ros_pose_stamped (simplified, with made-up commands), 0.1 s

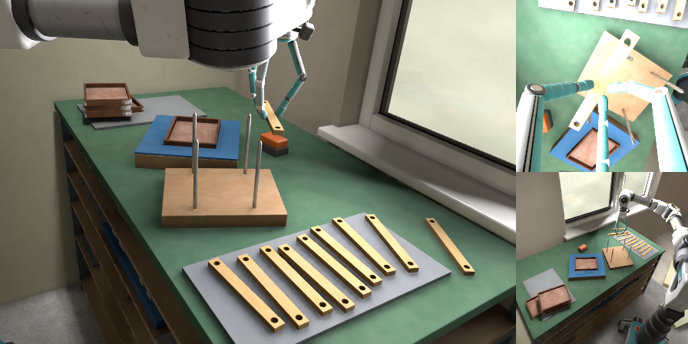R 491 -463 1013, 0 0 -100, -63 78 0, 19, tips 0 -20 199, 10 9 198, -11 9 198. Base. Camera -258 -841 1290, 80 41 -44, 49 -87 8
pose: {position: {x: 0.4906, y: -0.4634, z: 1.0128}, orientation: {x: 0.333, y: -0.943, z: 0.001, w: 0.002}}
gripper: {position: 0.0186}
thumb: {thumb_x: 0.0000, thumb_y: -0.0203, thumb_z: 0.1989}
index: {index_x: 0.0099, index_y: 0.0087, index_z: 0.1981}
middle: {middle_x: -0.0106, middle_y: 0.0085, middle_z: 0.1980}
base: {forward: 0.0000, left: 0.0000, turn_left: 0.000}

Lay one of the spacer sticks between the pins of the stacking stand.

pose: {position: {x: 0.5027, y: -0.4571, z: 1.0132}, orientation: {x: 0.325, y: -0.946, z: 0.004, w: 0.002}}
gripper: {position: 0.0042}
thumb: {thumb_x: 0.0000, thumb_y: -0.0128, thumb_z: 0.1969}
index: {index_x: 0.0073, index_y: 0.0044, index_z: 0.1970}
middle: {middle_x: -0.0082, middle_y: 0.0041, middle_z: 0.1968}
base: {forward: 0.0001, left: 0.0000, turn_left: 0.000}
